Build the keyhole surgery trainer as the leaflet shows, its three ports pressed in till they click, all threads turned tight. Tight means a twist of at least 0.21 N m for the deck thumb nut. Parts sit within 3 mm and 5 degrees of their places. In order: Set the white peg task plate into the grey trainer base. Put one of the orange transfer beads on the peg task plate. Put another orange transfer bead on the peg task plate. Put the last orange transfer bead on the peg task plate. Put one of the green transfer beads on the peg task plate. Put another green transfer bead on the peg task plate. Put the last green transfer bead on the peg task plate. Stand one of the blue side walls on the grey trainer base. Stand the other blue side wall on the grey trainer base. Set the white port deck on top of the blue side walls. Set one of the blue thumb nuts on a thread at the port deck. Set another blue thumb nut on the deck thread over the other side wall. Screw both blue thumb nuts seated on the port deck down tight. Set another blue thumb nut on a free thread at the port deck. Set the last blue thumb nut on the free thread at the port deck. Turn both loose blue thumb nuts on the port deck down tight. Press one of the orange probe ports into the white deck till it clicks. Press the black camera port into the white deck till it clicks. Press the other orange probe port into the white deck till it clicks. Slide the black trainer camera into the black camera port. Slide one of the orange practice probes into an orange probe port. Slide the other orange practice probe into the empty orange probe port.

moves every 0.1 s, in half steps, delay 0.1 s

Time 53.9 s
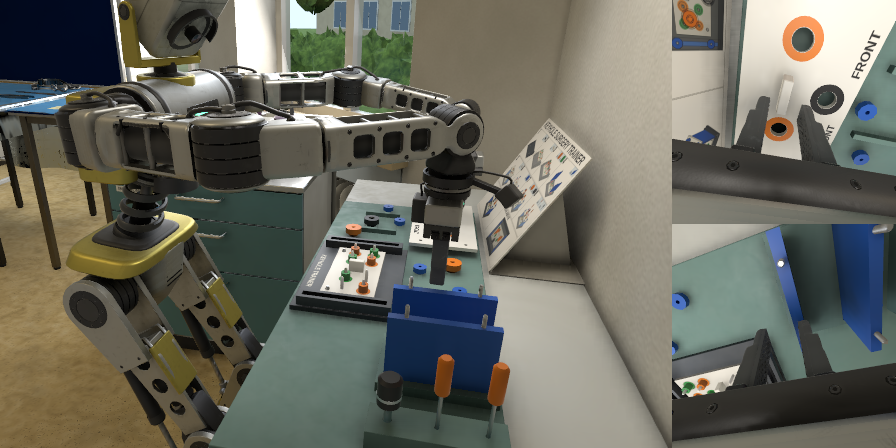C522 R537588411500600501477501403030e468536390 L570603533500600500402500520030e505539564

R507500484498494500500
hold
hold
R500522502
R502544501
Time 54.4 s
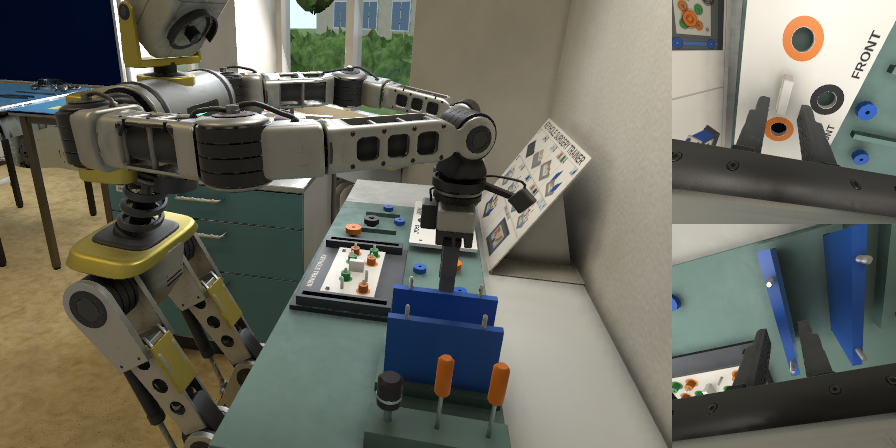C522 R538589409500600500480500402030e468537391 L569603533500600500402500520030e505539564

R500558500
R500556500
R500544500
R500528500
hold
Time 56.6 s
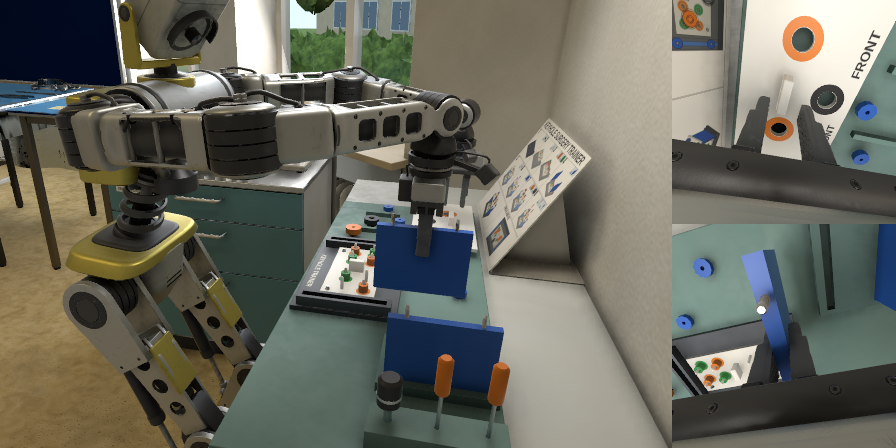C522 R531586436500600499480499402012e471533396 L570603533500600500402500520030e505540564

R472496609
R472496607
R470496608
R470496610
R472496609
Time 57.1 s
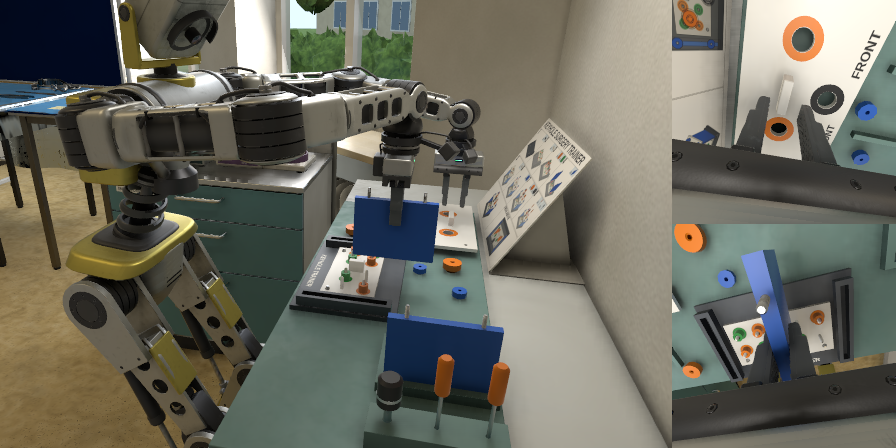C522 R524585462500600499480499402012e476532406 L570603533500600500402500520030e505540564

R472496609
R472496607
R471504605
R475514596
R483530568
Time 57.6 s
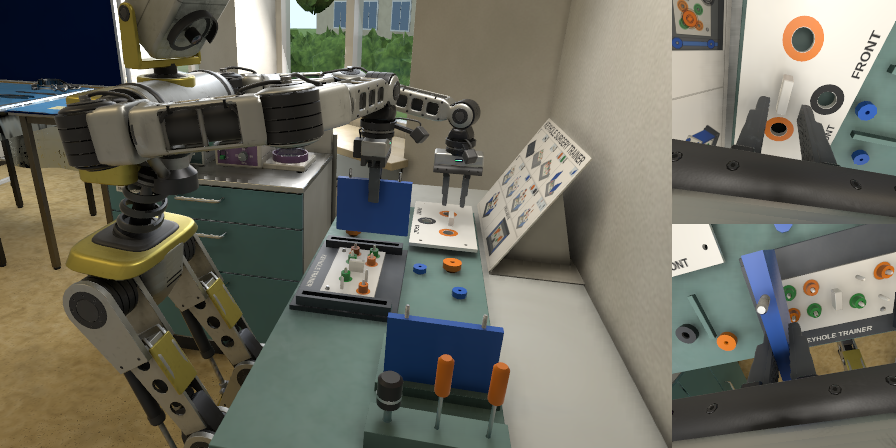C522 R516586493500600499480499402012e481532430 L570603533500600500402500520030e505540564

R490540537
R495528514
hold
hold
hold
R500506498
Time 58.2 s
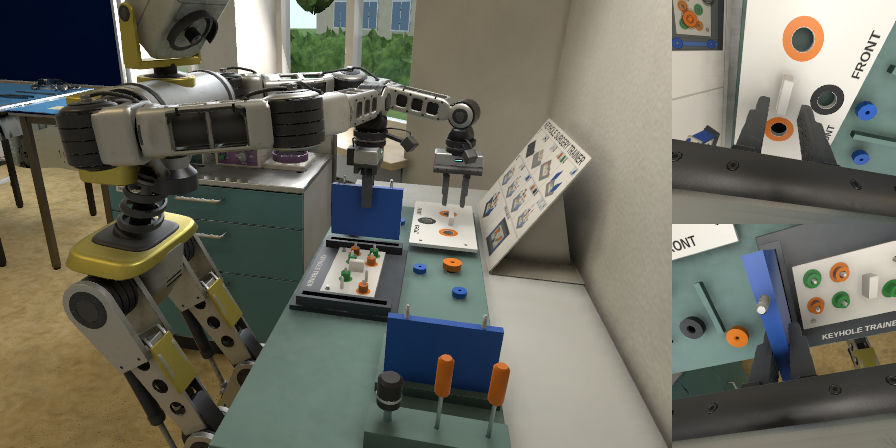C522 R515592498500600500480500402012e482535434 L570603533500600500402500520030e505540564

R500514498
R500520498
R500524500
R500526500
R500526500
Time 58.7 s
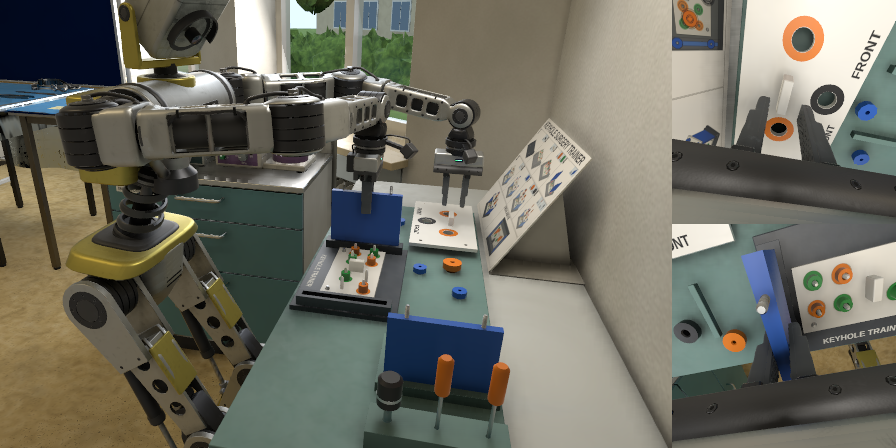C522 R515597498500600500480500402012e482538434 L570603533500600500402500520030e505540564

R500516500
hold
hold
R500502500500500500514
hold
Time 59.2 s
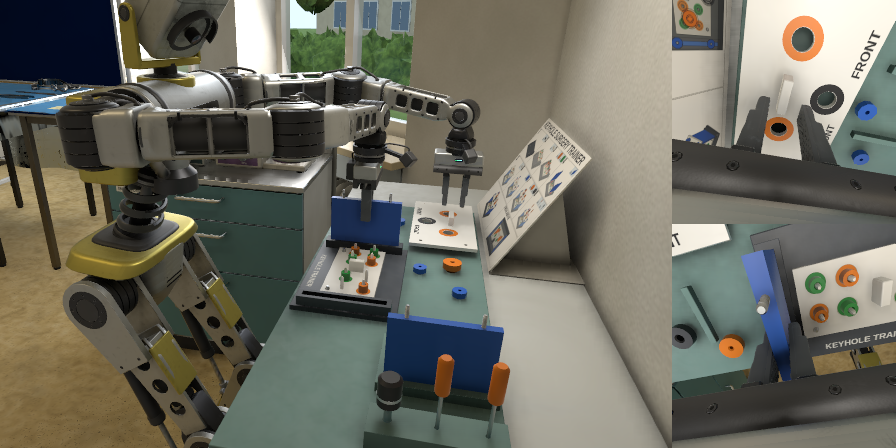C522 R515600498500600500480500402015e482539434 L570603533500600500402500520030e505540564

hold
hold
R500486500500500500504
R500464500
R501434498
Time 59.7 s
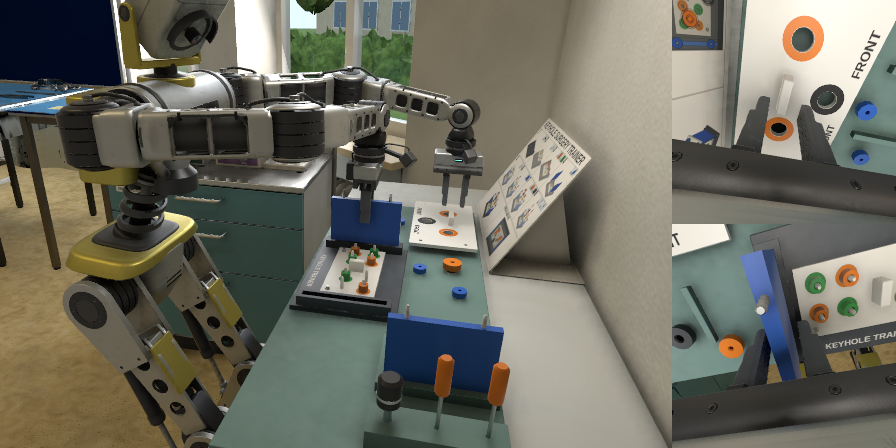C522 R515598498500600500480500402030e482537434 L570603533500600500402500520030e505540564

R501408496
R505404476
R509420449
R514450421
R518484403
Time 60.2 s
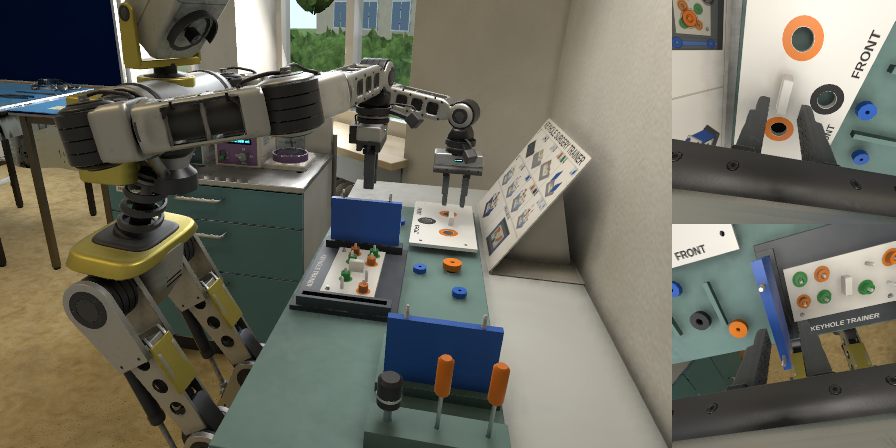C522 R516578493500600500480500402030e481528430 L569603533500600500402500520030e505540564

R519506395
R520514391
R520516391
R520516391500500500500e474506426
R520516391
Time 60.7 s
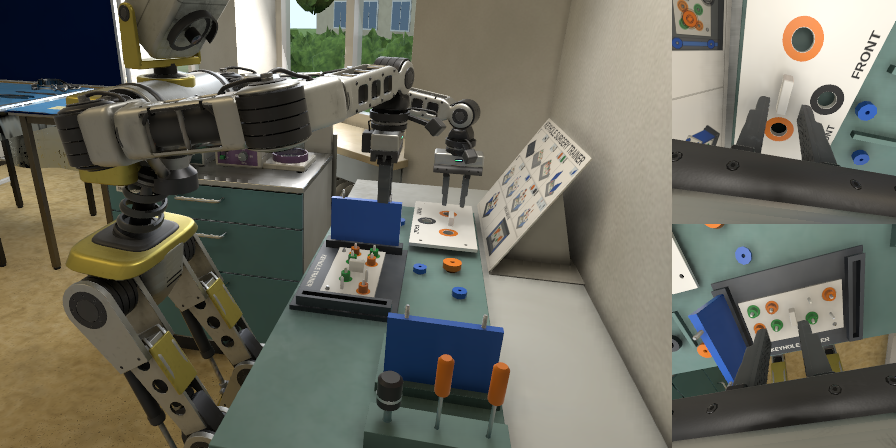C522 R521578465500600500480500402030e476529408 L570603533500600500402500520030e505540564

R520514391
R520516391
R520514391
R518514393
R520514393
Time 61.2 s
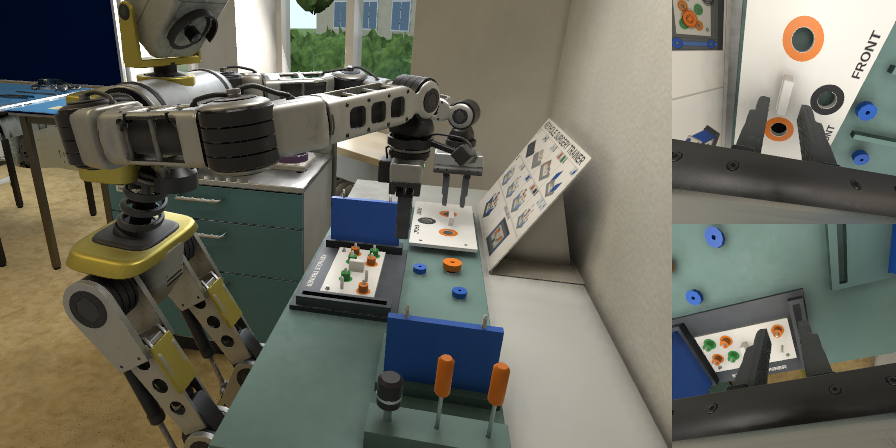C522 R526582435500600500480500402030e468532392 L570603533500600500402500520030e505539564

R520516391
R520516391
R520514393
R520514393
R517514404
